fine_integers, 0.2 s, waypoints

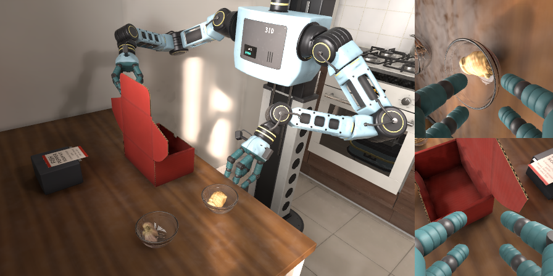R 511 -250 214, 33 63 -71, 89 -46 0, 31, tips 19 -23 132, 19 24 131, -19 24 131, -19 -24 131. L 424 244 78, 64 0 -77, -77 0 -64, 31, tips 19 24 131, 19 -23 131, -19 -23 131, -19 23 131. Base. Camera 949 720 588, -57 -67 -48, -78 62 6
51123,-25045,21355,-22106,-13409,-9123,3086,1859,-2349,13153,1857,2357,13147,-1857,2357,13147,-1857,-2356,13146,42388,24351,7833,-18150,18179,-6569,3053,1857,2354,13128,1857,-2319,13085,-1857,-2309,13086,-1857,2309,13085,0,0,0

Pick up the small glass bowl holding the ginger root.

51110,-24956,21322,-21935,-13437,-9139,3115,1859,-2356,13070,1857,2373,13054,-1857,2374,13054,-1857,-2373,13053,43696,24518,6078,-18215,18106,-6564,2974,1857,2295,13091,1857,-2378,13070,-1857,-2353,13071,-1857,2354,13071,15,50,8
